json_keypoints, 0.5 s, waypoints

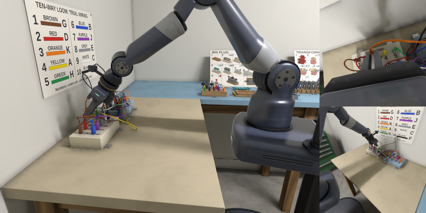R 677 217 98, 60 14 -79, 22 -98 0, 11. Base. Camera 193 771 349, 33 -89 -32, -94 -35 -1
{"arm": {"points": [605.3, 200.2, 192.7, 673.6, 231.6, 97.9, 680.5, 201.6, 97.9]}, "base": [0.0, 0.0, 0.000]}

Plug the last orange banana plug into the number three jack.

{"arm": {"points": [601.0, 197.1, 188.1, 670.1, 223.0, 93.0, 674.5, 203.5, 92.9]}, "base": [-0.1, 0.0, 0.000]}
